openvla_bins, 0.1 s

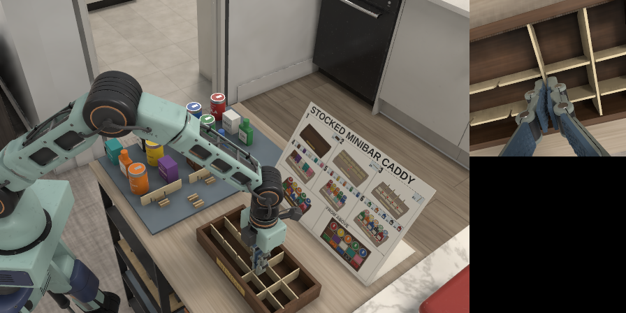R 60 271 1158, -2 74 67, 58 56 -59, 2. Base. Camera 1909, 2 -74 -67

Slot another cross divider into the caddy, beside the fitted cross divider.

128 128 128 128 128 128 31 128 128 128
